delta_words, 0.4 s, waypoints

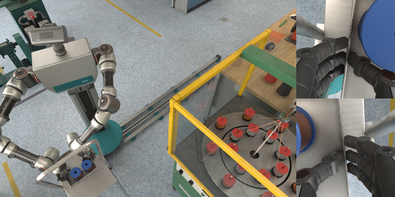R -633 1421 475, 4 97 -22, -78 -10 -61, 0, tips 0 -9 144, 23 6 146, 0 6 146, -23 6 146. L -479 1420 600, 21 97 -8, -75 11 -65, 0, tips 0 10 144, 23 -5 146, 0 -5 146, -23 -5 146. Base. Camera 2277, -4 79 61, 100 5 0

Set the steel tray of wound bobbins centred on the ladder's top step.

R right 8 down 45 near 9 tipnear 1t500520490i500486493m500487494r500488495 L right 8 down 44 near 8 tipnear 1t500477487i500513494m500512494r500514493 B500500500
